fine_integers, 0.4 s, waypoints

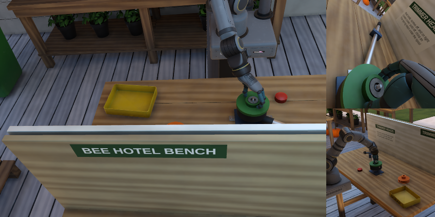R 512 46 108, 0 0 -100, 75 66 0, 56, tips 13 5 105, 18 74 105, 4 74 105. Base. Camera 1263 -109 918, -65 -16 -74, -9 99 -13
51223,4591,10825,13011,28570,-32,5634,1259,489,10451,1755,7383,10539,374,7384,10538,0,0,0

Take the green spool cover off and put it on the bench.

51213,4632,10647,12981,28564,-45,3101,1510,4004,9706,1708,4943,10193,348,5872,10275,0,-8,1
